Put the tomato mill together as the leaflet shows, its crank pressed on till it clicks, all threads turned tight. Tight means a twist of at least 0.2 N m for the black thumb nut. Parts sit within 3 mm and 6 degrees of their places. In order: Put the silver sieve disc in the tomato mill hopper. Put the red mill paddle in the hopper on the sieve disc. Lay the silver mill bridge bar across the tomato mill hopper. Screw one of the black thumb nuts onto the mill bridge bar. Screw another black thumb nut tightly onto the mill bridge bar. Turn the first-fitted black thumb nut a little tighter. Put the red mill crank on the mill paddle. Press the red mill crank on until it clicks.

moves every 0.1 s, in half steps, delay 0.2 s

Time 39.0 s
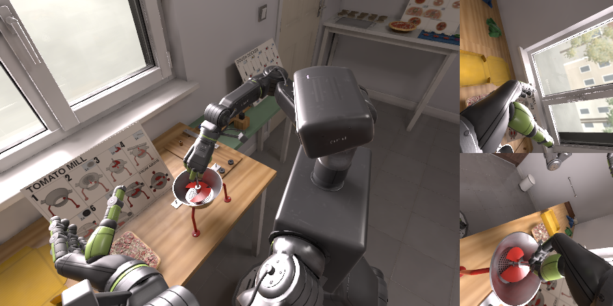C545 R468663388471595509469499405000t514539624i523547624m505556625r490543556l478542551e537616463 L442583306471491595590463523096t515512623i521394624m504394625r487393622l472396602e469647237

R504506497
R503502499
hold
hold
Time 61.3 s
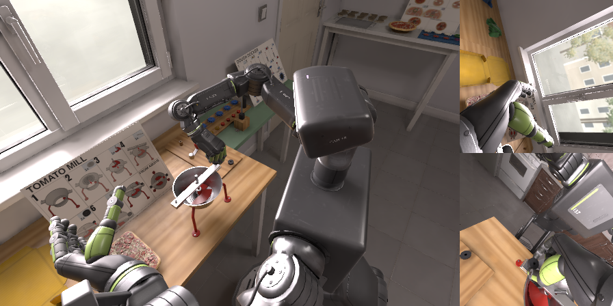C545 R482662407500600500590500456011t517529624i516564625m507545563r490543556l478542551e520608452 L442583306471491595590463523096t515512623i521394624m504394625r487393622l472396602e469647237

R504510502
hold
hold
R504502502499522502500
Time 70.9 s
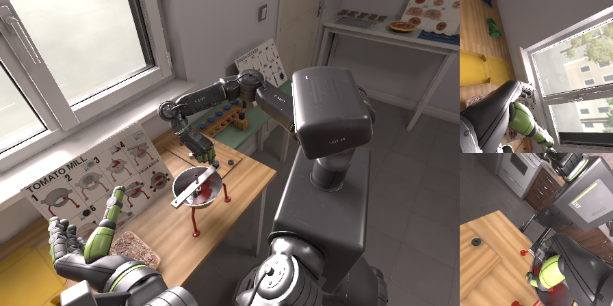C545 R471664412500600499589500455023t515519624i516571625m506544574r490540566l478539559e515611448 L442583306471491595590463523096t515512623i521394624m504394625r487393622l472396602e469647237

R513500509i500506501
R514500507i500507501
R517500502i500508501
R518500500i499509501
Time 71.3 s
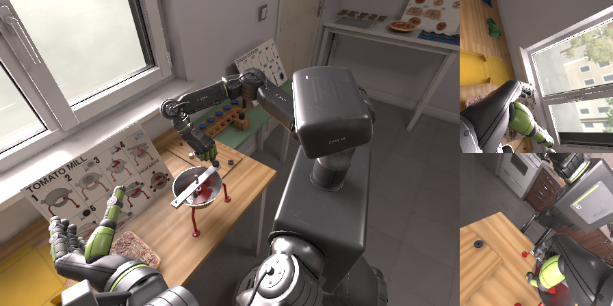C545 R473664413500600499590500455022t515520624i516570625m506544574r490540566l478539559e517611450 L442583306471491595590463523096t515512623i521394624m504394625r487393622l472396602e469647237

R517500497
R516500495i499512501
R516498490i498514501
R515498487i498516501
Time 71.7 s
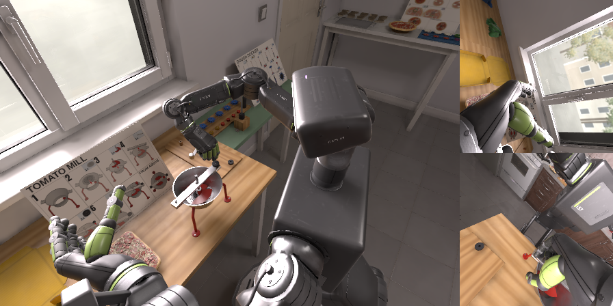C545 R475664414500600500590500456021t515520624i516568625m506544574r490540566l478539559e518611451 L442583306471491595590463523096t515512623i521394624m504394625r487393622l472396602e469647237

R514498485i497518501
R513498479i497520502e497494496
R504496497500500500500i496523502e498502499
R504498500i495526502
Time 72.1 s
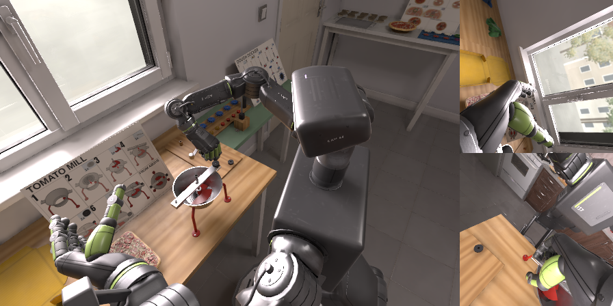C545 R477664413500600500590500456019t515520624i517564624m506544574r490540566l478539559e519610452 L442583307471491595590463523096t515512623i521394624m504394625r487393622l472396602e469647237

Ri495523500
Ri496513498
Ri500498499
Ri503487500
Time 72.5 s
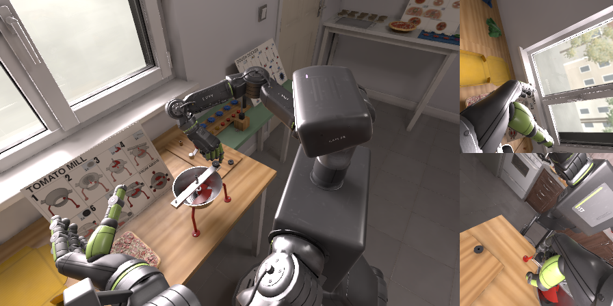C545 R478664413499600500590501456033t515520624i512591625m506544574r490540566l478539559e519611452 L443583305471491595590463523096t515512623i521394624m504394625r487393622l472396602e469647237

Ri503485501
R504494502i502486500
R504486502i501485500
R501478503i501485499
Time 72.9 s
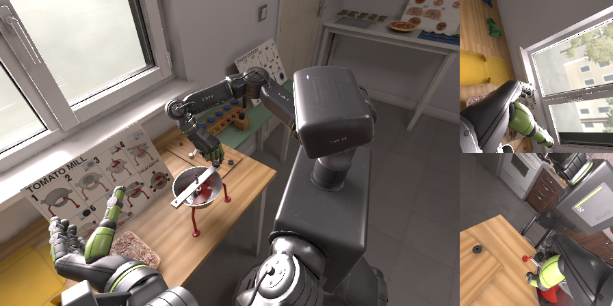C545 R478664413500600500590500456030t515519624i514584626m506544574r490540566l478539559e519611452 L442583306471491595590463523096t515512623i521394624m504394625r487393622l472396602e469647237

R499470502i501487499
R500476500
R503488499498500499500i500502500
Ri499506500
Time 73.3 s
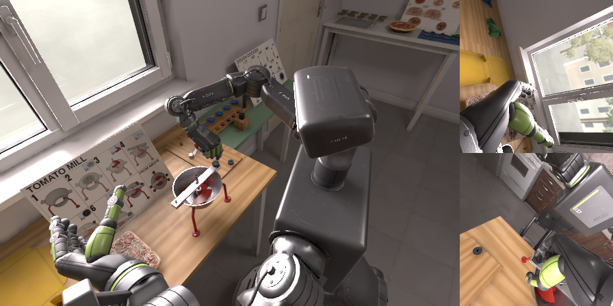C545 R477660413500600500590500456022t515520624i516569625m506544574r490540566l478539559e519609452 L442583306471491595590463523096t515512623i521394624m504394625r487393622l472396602e469647237

R504498500500500500500
Rt500499500i499503500
R508504511500502500500
R517510529500506500500i500501500
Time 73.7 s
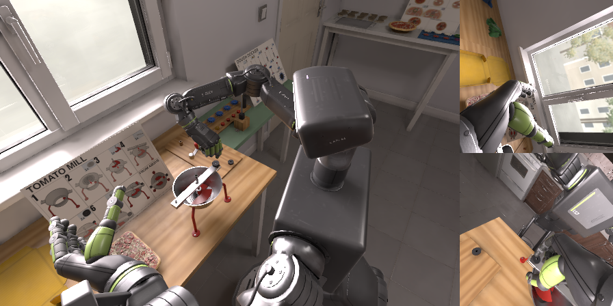C545 R477659413500600499590500456024t515520624i515574625m506544574r490540566l478539559e519609452 L442583306471491595590463523096t515512623i521394624m504394625r487393622l472396602e469647237

R528526547500516500500
R536544563499526502500
R539558569499530502500
R540564567500532500500
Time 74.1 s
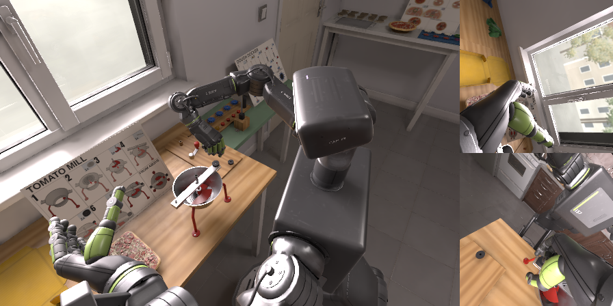C545 R482665422500600499584500446025t515519624i515575625m506544574r490540566l478539559e528612458 L442583306471491595590463523096t515512623i521394624m504394625r487393622l472396602e469647237

R538568562502532501500
R535570560502532501500
R531568554500532500500
R528564547500528500500e538522513
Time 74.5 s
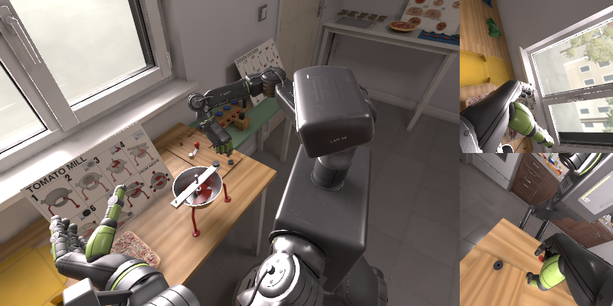C545 R489678435499600500570500429025t515519624i515575625m506544574r490540566l478539559e541620465 L442583306471491595590463523096t515512623i521394624m504394625r487393622l472396602e469647237

R521552533500520500500e523514507
R513538520500510500500
R506522510501504503500
hold
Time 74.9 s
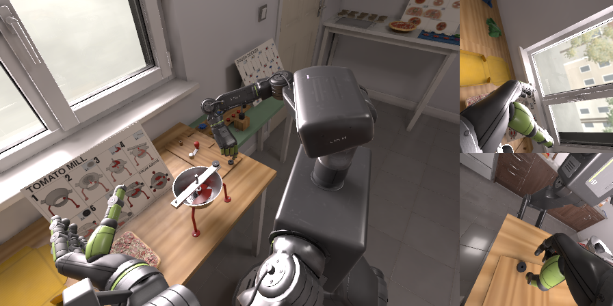C545 R494692444500600500556500417025t515519624i515575625m506544574r490540566l478539559e547624467 L442583306471491595590463523096t515512623i521394624m504394625r487393622l472396602e469647237

R503498499500500500500
hold
R501498498
R501508498
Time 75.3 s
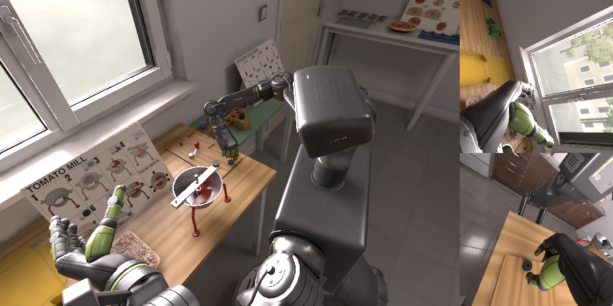C545 R494694445499600500555500417025t515519624i515575625m506544574r490540566l478539559e547624467 L442583306471491595590463523096t515512623i521394624m504394625r487393622l472396602e469647237

R501520498
R501528498t500502500i500498500
R501532498t501508499i501492499m500500498r500500498l501500499
R501528498t500504500i500496500m500500501r500501500l501500500
R503518499t500503501i500497501m500500501r500500501
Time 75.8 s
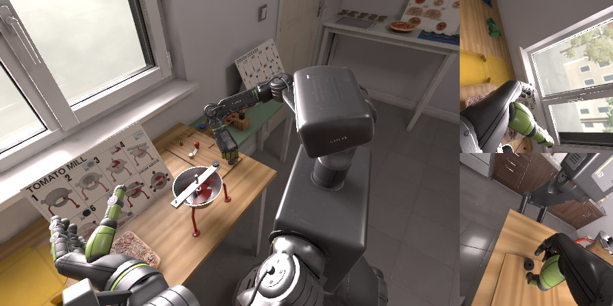C545 R494699444500600500555500417024t515520624i515574625m506544574r490540566l478539559e546627467 L442583306471491595590463523096t515512623i521394624m504394625r487393622l472396602e469647237

R503508499t499501501i499498501r500500501
Rt499503500i499496500
Rt500504500i500494500
Rt500504500i500494500
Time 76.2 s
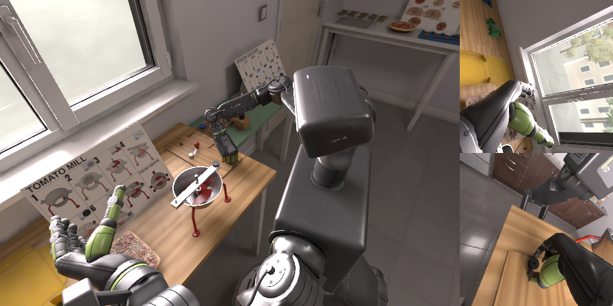C545 R494703444500600500555500417017t515524624i515569626m506544574r490540566l479539559e545628467 L442583306471491595590463523096t515512623i521394624m504394625r487393622l472396602e469647237

Rt500504500i500494500
Ri500496499
Rt501509498i502490497m500500498r500500498l500500498
R502500501t502516495i503484494m500500497r500500497
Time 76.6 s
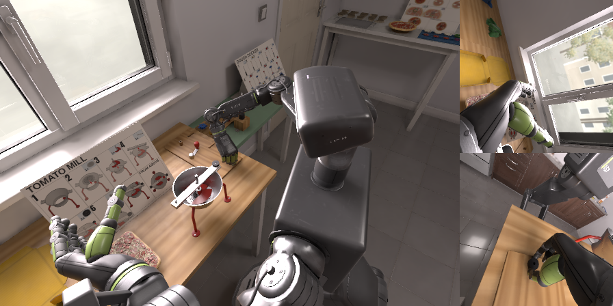C545 R494702444499600500555500417012t515527625i515564626m506544574r490540566l479539559e545628467 L442583306471491595590463523096t515512623i521394624m504394625r487393622l472396602e469647237

Rt502518494i503484494m500500497r500500497l500500497
Rt501519494i502483494m500500497r500500497
Rm500500497r500500497l501500498
R501484498t501517495m500500497r500500497l501501498
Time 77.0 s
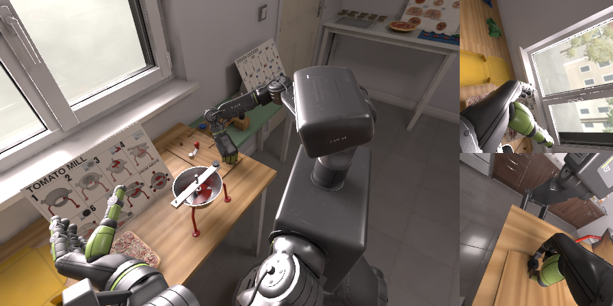C545 R494703444499600500555500417010t515528624i516563625m506544571r490540563l479539557e545628467 L442583306471491595590463523096t515512623i521394624m504394625r487393622l472396602e469647237

R499462497t502517495m500500497r500500497l500501498
R493438492
R484418483m500500497r500501497l500500498
R471410472
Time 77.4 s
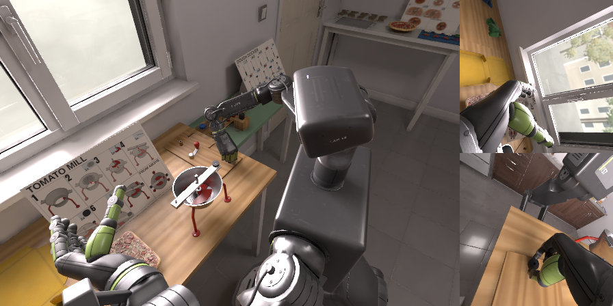C545 R494697444499600500555500417010t515528624i515563625m506544568r491540560l479540554e546625467 L442583306471491595590463523096t515512623i521394624m504394625r487393622l472396602e469647237

R461414462m500500497l500501498
R454422454e451466482
R449428445m500501498r499501499l500501499e446466478
R450434439e444470474
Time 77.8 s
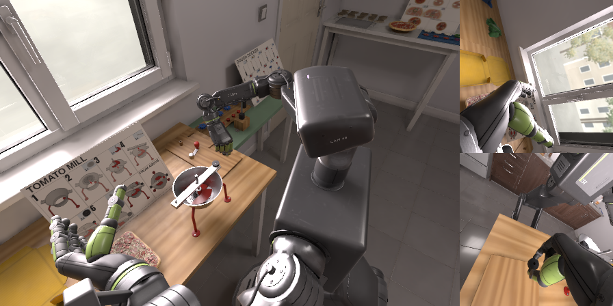C545 R485677436499600500555500417010t515528624i515563625m506544564r491541557l478541552e540618465 L442583306471491595590463524096t515512623i521394624m504394625r487393622l472396602e469647237

R450438435e444470470
R449444432t502518495r500502499
R451448428
R454454423
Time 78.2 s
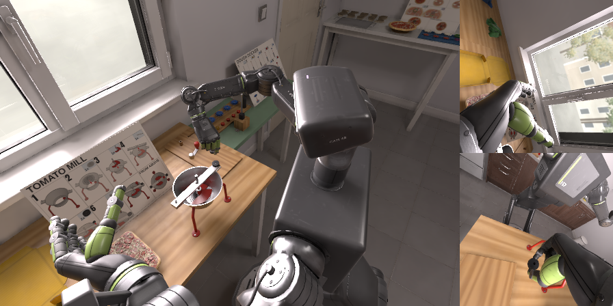C545 R475665424500600500556500417010t515528624i515563625m506545563r490542556l478542551e527612458 L442583306471491595590463524096t515512623i521394624m504394625r487393622l472396602e469647237

R454458419
R454464417
R459468417
R462474411
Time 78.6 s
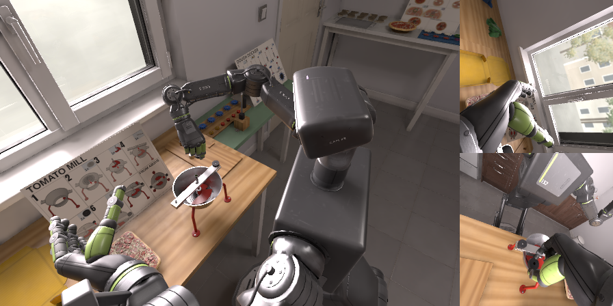C545 R463654404500600500555500417010t515529624i515563625m506545563r490543556l478542551e515607447 L442583306471491595590463524096t515512623i521394624m504394625r487393622l472396602e469647237

R465480409
R468490408
R472500408
R480516416
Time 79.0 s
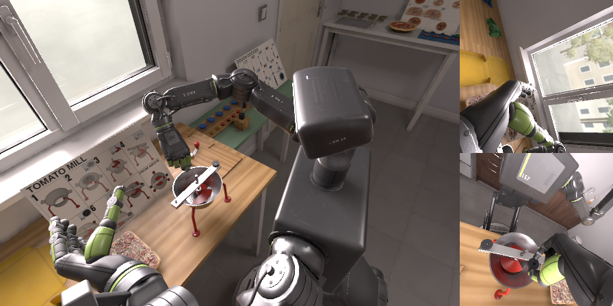C545 R455650383500600500555500417010t515529624i515563625m506545563r490543556l478542551e504605434 L442583306471491595590463524096t515512623i521394624m504394625r487393622l472396602e469647237

R487534428
R494542454
R500538482
R504524497
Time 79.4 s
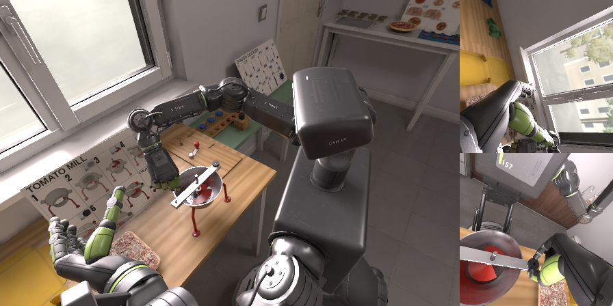C545 R451657367500600500556500417010t515529624i515563625m506545563r490543556l478542551e497609424 L442583305471491595590463523096t515512623i521394624m504394625r487393622l472396602e469647236

R504510502
hold
hold
hold
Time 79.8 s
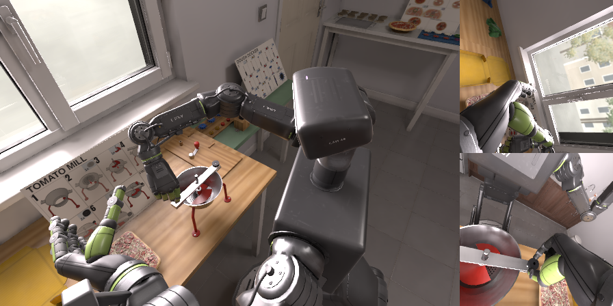C545 R451661367500600500555500417010t515529624i515563625m506545563r490543556l478542551e497610424 L442583306471491595590463523096t515512623i521394624m504394625r487393622l472396602e469647236

hold
hold
R505496503
Re499492497
R504498502
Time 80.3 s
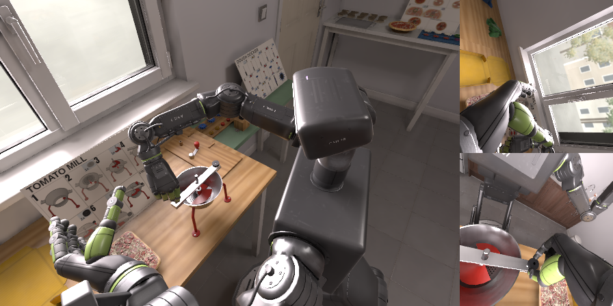C545 R451660367500600500555500417010t515529624i515563625m506545563r490543556l478542551e497610424 L442583306471491595590463523096t515512623i521394624m504394625r487393622l472396602e469647237

hold
hold
hold
hold
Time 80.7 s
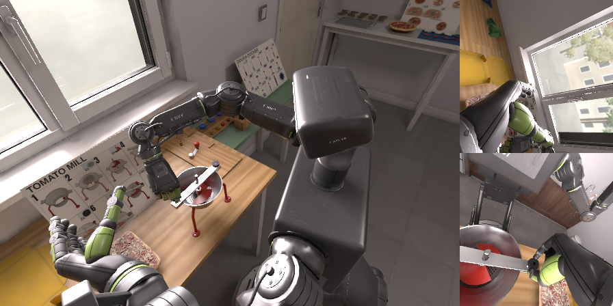C545 R451660367500600500555500417010t515529624i515563625m506545563r490543556l478542551e497609424 L442583306471491595590463523096t515512623i521394624m504394625r487393622l472396602e469647237

R502500501
R502504501
R504508502
R504508502
R504508502
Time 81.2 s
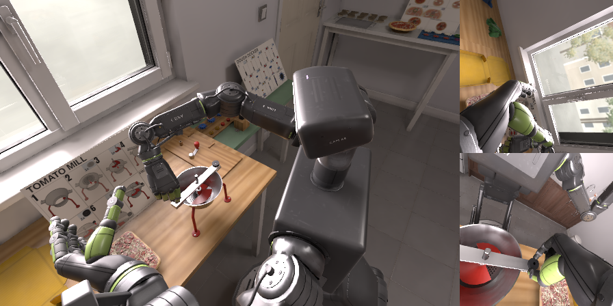C545 R451662367500600500555500417010t515529624i515563625m506545563r490543556l478542551e497610424 L442583306471491595590463523096t515512623i521394624m504394625r487393622l472396602e469647237

R504508502
R502508501
R502506501
R502506501
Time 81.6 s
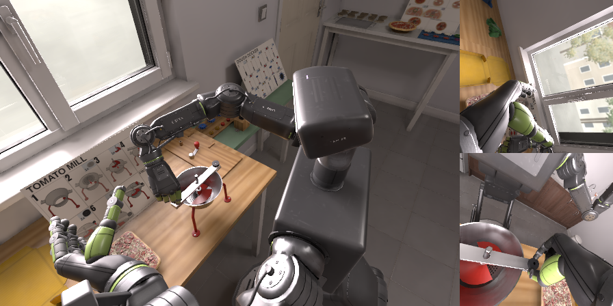C545 R451664367500600500555500417010t515529624i515563625m506545563r490543556l478542551e497611425 L442583306471491595590463523096t515512623i521394624m504394625r487393622l472396602e469647237

hold
hold
R502504501500520500500
R502504501500542500500
R504504502499558502500
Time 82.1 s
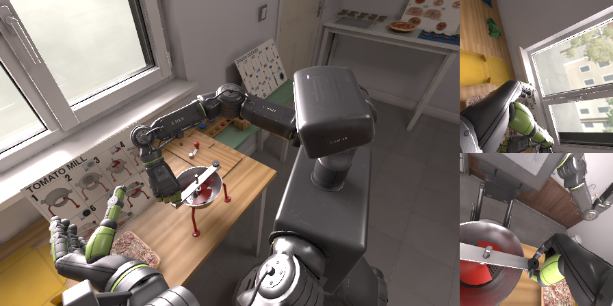C545 R451664367500600500554500416010t515529624i515563625m506545563r490543556l478542551e498611426 L442583306471491595590463523096t515512623i521394624m504394625r487393622l472396602e469647237

R504504502499566502500
R504504502500568500500
R502504501500566500500
R502504501499558502500
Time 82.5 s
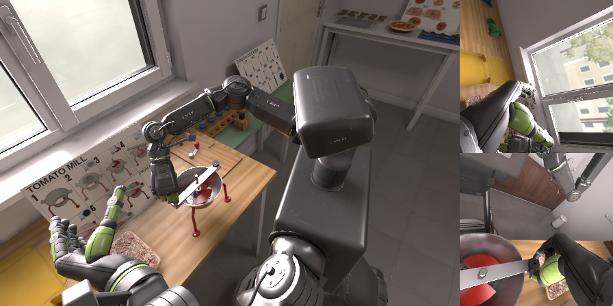C545 R451664367499600500513500401010t514529624i515563625m506545563r490543556l478542551e505606436 L442583306471491595590463523096t515512623i521394624m504394625r487393622l472396602e469647237

R504504502499546502500t502513496i502487496
R504506504498528499500t501505499i501496499
R504506506t500499500i500501500
R504504511t500497500i500503500
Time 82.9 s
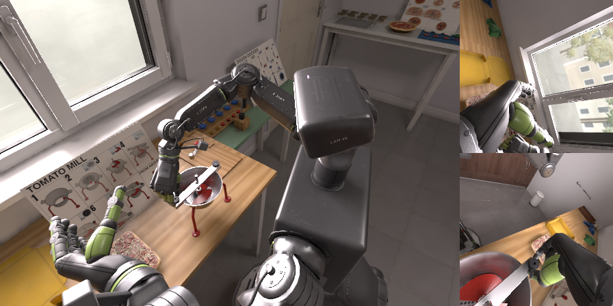C545 R451664367499600500473499404011t514528624i515563625m506545563r490543556l478542551e510600439 L442583306471491595590463523096t515512623i521394624m504394625r487393622l472396602e469647237

R506504514t500495500i500504500
R506500514t501491500i500509499m500499505r500498504l500499501
R503500517t501493500i500507499m500500506l500498505
R491500522500492500500i500505499m500500506r500498507l500499504
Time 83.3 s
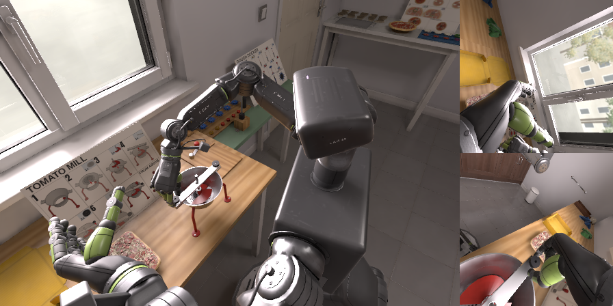C545 R451665369500600499472499404020t514523624i515573626m506545564r490543557l478541551e511600441 L442583306471491595590463523096t515512623i521394624m504394625r487393622l472396602e469647237

R480498530500484500500m500500506r500500504l500499502
R487498536500482500500i500497500m500499505r500500504l500500502
R502498537500482500500i500494500
R521498529500482500500i501494500r500500502l501500502
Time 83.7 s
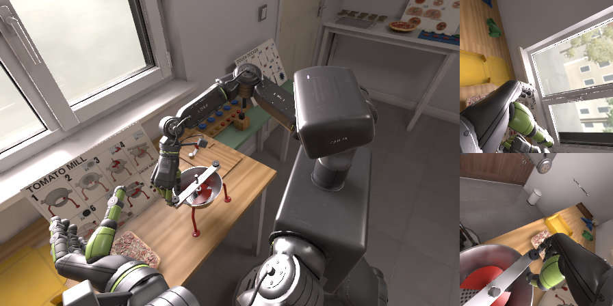C545 R448665374500600499480499402028t515519624i515580625m506544572r490541563l478540555e510605442 L442583306471491595590463524096t515512623i521394624m504394625r487393622l472396602e469647237

R535498515500482500500i501492500m500500501l501500502
R541498494501480498500i502493500r500499501
R534500472501478498500i502498501r500499501
R513500460500480500500i501502501l500500501
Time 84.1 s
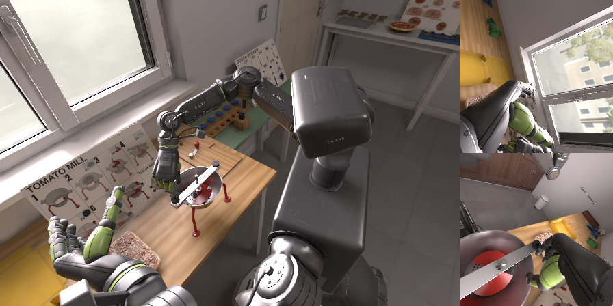C545 R453665379499600499494499400023t515519624i515570624m506544574r490541565l479540558e512606445 L442583306471491595590463523096t515512623i521394624m504394625r487393622l472396602e469647237

R492500458500480500500i500505501
R471498472500482500500i500505500l500499501
R458498486500482500500i498508501
R451496504499484502500i498507501
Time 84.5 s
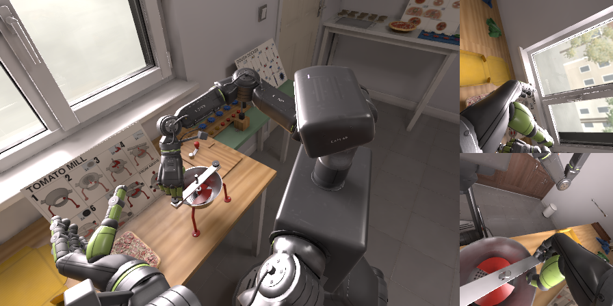C545 R454665372501600500508499400022t515519624i518567625m506544574r490540566l479540559e506608439 L443583306471491595590463523096t515512623i521394624m504394625r487393622l472396602e469647237

R462498523499484502500i498498500
R484500537502482501500i498495499
R505498538502482501500i499495499
R526496529500482500500i500493499
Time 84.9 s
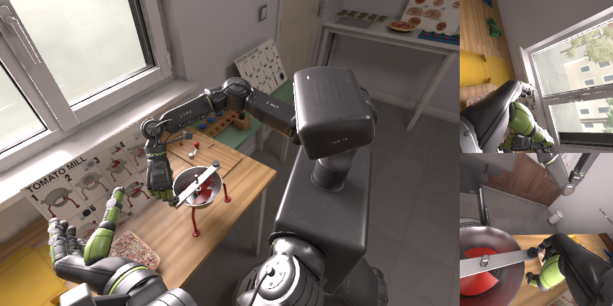C545 R445665374500600499521499402028t515519624i515579626m506544574r490540566l478539560e501611432 L441584305471491595590463523096t515512623i521394624m504394625r487393622l472396602e469647237

R538496517500482500500i502489499
R539498493500480500500
R530500472500480500500
R509500460501480498500i500502501
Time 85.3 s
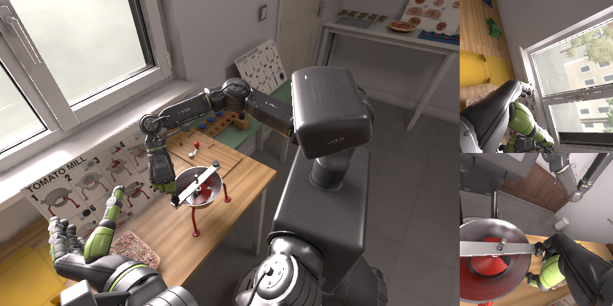C545 R449665379500600499534499406024t515519624i515571625m506544574r490540566l478539560e503612435 L442583306471491595590463523096t515512623i521394624m504394625r487393622l472396602e469646237

R490500457501480498500i500505501
R471498465500482500500i499508502
R455498478498484504500i498511502
R450498497501488503500i497504500
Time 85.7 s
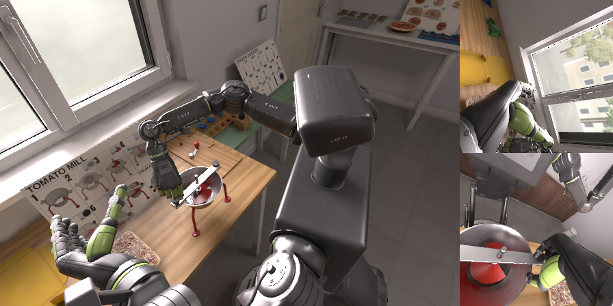C545 R451665373502600500549499413022t515519624i518567624m506544574r490540566l478539560e498613427 L443583306471491595590463523096t515512623i521394624m504394625r487393622l472396602e469647237

R463500520502492501500i497496499
R487500536i498493499
R511498541i499494500
R531496531i501494500
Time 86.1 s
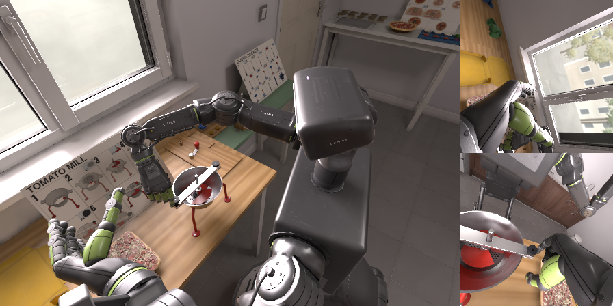C545 R442665372500600500556499417027t515519624i514578625m506544574r490540566l478539560e494615419 L441584305471491595590463523096t515512623i521394624m504394625r487393622l472396602e469647237

R545496522i502491500
R545498496i501499500
R534500472500498500500i501502500
R513498462i500502500
